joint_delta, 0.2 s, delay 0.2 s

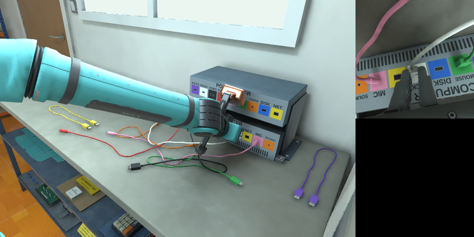R joints 23 -4 119 54 23 -66, 723 -204 63, 80 0 -59, 0 100 0, 12. Base. Camera 99 -491 465, 68 57 -46, 65 -76 1

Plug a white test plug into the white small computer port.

R498499500497499503489
